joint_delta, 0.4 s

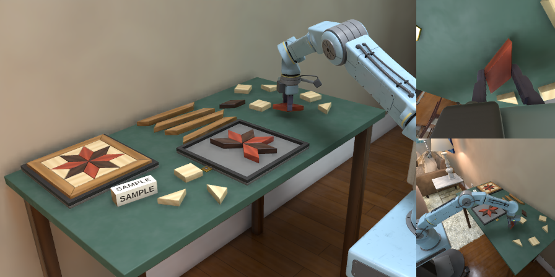R joints 16 60 -16 57 -6 76 -106, 686 -262 49, 1 0 -100, 81 -58 1, 40. Torso joints 463. Base. Camera -182 957 659, 65 -62 -44, -70 -71 -4

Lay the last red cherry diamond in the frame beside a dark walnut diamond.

R413428513638510421494492 B500500500
